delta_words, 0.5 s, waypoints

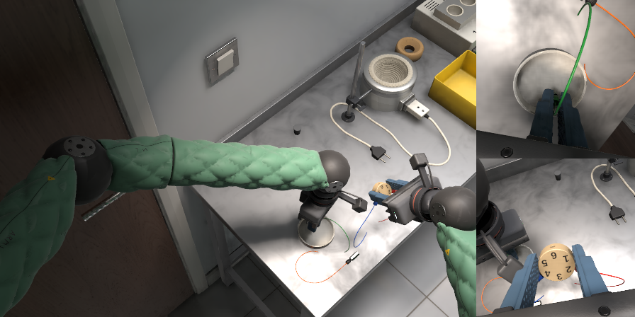R 253 1000 536, -40 70 59, 82 -1 57, 39. L 115 1144 526, -9 99 -12, -58 -14 -80, 7. Camera 1190, -5 85 53, 100 6 0

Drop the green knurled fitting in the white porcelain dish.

R right 0 close 9 L left 1 down 8 open 15
